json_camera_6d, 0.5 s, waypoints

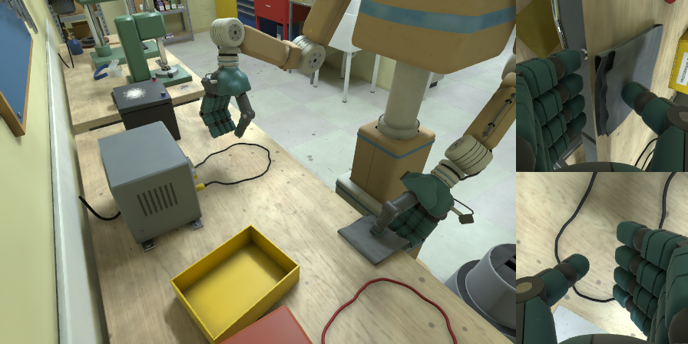R -83 -135 930, 0 92 40, -86 -20 47, 30, tips 0 -29 180, 43 26 183, 14 26 183, -14 26 183, -43 26 183. L 324 150 774, -67 72 19, -61 -38 -69, 45, tips 0 38 180, 43 -33 183, 14 -33 183, -14 -33 183, -43 -33 183. Camera 1514, -6 -78 -63
{"right": {"position": [-0.083, -0.135, 0.930], "rotation": [-0.510, 0.347, -0.787, -0.860, -0.203, 0.468], "gripper": 0.030, "thumb": [0.000, -0.029, 0.180], "index": [0.043, 0.026, 0.183], "middle": [0.014, 0.026, 0.183], "ring": [-0.014, 0.026, 0.183], "little": [-0.043, 0.026, 0.183]}, "left": {"position": [0.324, 0.150, 0.774], "rotation": [0.427, 0.578, -0.696, -0.610, -0.384, -0.693], "gripper": 0.045, "thumb": [0.000, 0.038, 0.180], "index": [0.043, -0.033, 0.183], "middle": [0.014, -0.033, 0.183], "ring": [-0.014, -0.033, 0.183], "little": [-0.043, -0.033, 0.183]}}

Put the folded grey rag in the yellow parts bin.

{"right": {"position": [-0.083, -0.135, 0.930], "rotation": [-0.510, 0.348, -0.787, -0.860, -0.204, 0.468], "gripper": 0.030, "thumb": [0.000, -0.030, 0.180], "index": [0.043, 0.027, 0.183], "middle": [0.014, 0.027, 0.183], "ring": [-0.014, 0.027, 0.183], "little": [-0.043, 0.027, 0.183]}, "left": {"position": [0.316, 0.123, 0.747], "rotation": [0.427, 0.572, -0.701, -0.611, -0.389, -0.690], "gripper": 0.044, "thumb": [0.000, 0.036, 0.181], "index": [0.043, -0.033, 0.183], "middle": [0.014, -0.033, 0.183], "ring": [-0.014, -0.033, 0.183], "little": [-0.043, -0.033, 0.183]}}
